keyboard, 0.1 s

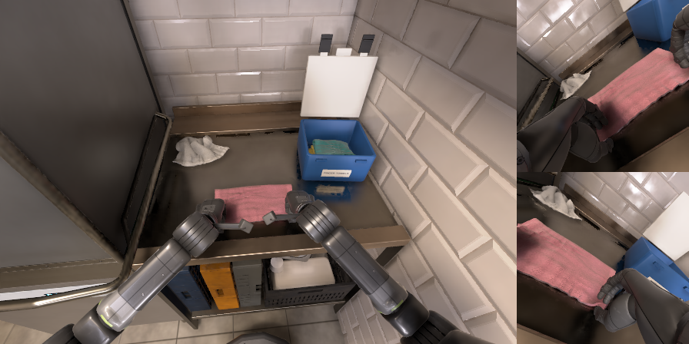R 99 597 394, -6 99 15, -3 -15 99, 12, tips 16 34 123, 20 62 124, 4 61 125, -13 58 122, -27 60 109. L -111 596 365, 4 99 15, 7 15 -99, 25, tips 15 -27 124, 21 -66 125, 4 -66 125, -12 -66 122, -28 -69 109. Base. Head -6 46. Camera 1475, 0 72 70, 100 0 0

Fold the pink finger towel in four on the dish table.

R> w1 i1 x12 thumb 1 7 -4 index 0 -4 -2 middle 1 -2 -1 L> w1 i1 x6 thumb 0 -1 0 index 0 2 0 middle 0 2 0 ring 0 3 0 little 0 1 0
